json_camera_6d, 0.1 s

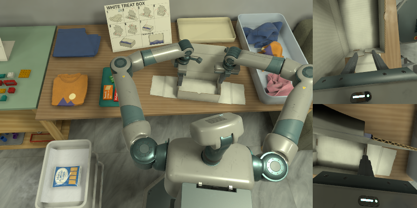R 383 -137 1432, 0 40 92, 100 7 -3, 0. L 140 -145 1432, -2 53 85, -10 84 -53, 56. Base. Camera 1981, 1 -53 -85
{"right": {"position": [0.383, -0.137, 1.432], "rotation": [0.082, -0.913, 0.400, 0.997, 0.075, -0.035], "gripper": 0.000}, "left": {"position": [0.140, -0.145, 1.432], "rotation": [0.994, 0.099, -0.037, -0.103, 0.844, -0.527], "gripper": 0.056}, "base": [0.000, 0.000, 0.000]}

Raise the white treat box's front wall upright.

{"right": {"position": [0.412, -0.124, 1.415], "rotation": [0.077, -0.897, 0.435, 0.997, 0.066, -0.041], "gripper": 0.000}, "left": {"position": [0.146, -0.140, 1.440], "rotation": [0.993, 0.102, -0.052, -0.114, 0.842, -0.528], "gripper": 0.056}, "base": [0.000, 0.000, -0.001]}
